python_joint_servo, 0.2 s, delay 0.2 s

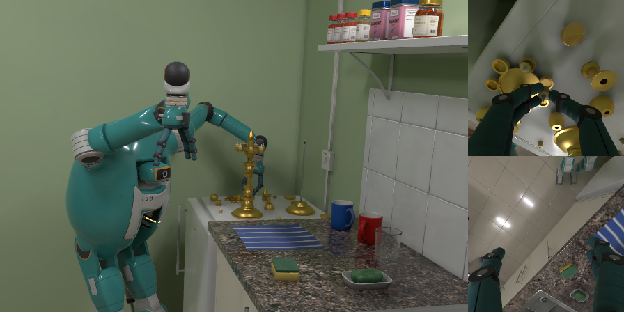R joints 132 5 95 70 74 115 39, 510 -321 367, 0 0 -100, 0 100 0, 126, tips 0 -75 146, 12 74 147, -12 74 147. L joints 96 131 -118 97 -64 68 -24, 185 624 51, -3 -18 -98, 100 4 -4, 8, tips 0 12 145, 12 -12 146, -12 -14 146. Torso joints 463. Base. Camera 1487 -1476 633, -55 82 -17, 83 56 4
right.servo_j([2.307, 0.081, 1.656, 1.218, 1.290, 2.003, 0.672])
right.gripper.move(0.126)
right.move_thumb(0.000, -0.075, 0.146)
right.move_index(0.012, 0.074, 0.147)
right.move_middle(-0.012, 0.074, 0.147)
left.servo_j([1.680, 2.291, -2.052, 1.691, -1.108, 1.187, -0.426])
left.gripper.move(0.008)
left.move_thumb(0.000, 0.012, 0.145)
left.move_index(0.012, -0.012, 0.146)
left.move_middle(-0.012, -0.014, 0.146)
torso.move(0.463)
base.move(0.000, 0.000, 0.000)

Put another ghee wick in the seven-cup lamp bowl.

left.servo_j([1.672, 2.254, -2.115, 1.677, -1.088, 1.115, -0.445])
left.gripper.move(0.000)
left.move_thumb(0.000, 0.005, 0.143)
left.move_index(0.012, -0.006, 0.145)
left.move_middle(-0.012, -0.007, 0.144)
